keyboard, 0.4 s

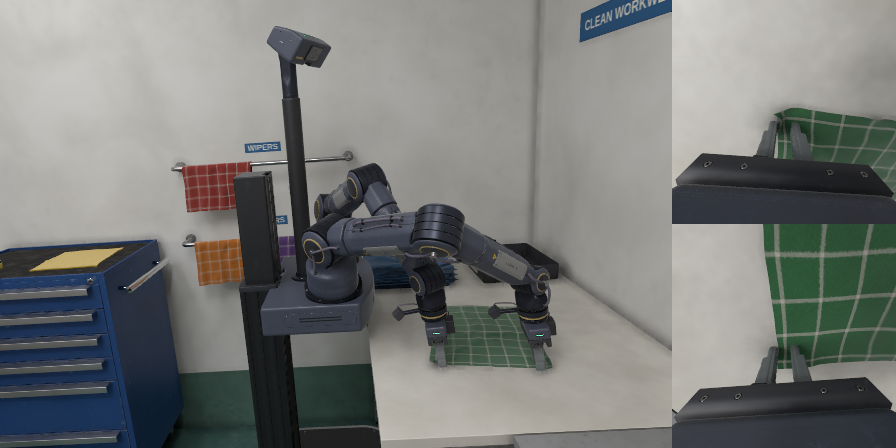R 459 606 997, 15 99 3, 18 -5 98, 19. L 231 606 1038, 15 99 3, 17 -6 98, 19. Base. Camera 1420, -1 22 98, 100 7 0

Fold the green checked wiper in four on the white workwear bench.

R> d1 w5 x9 L> d1 f1 w5 x11
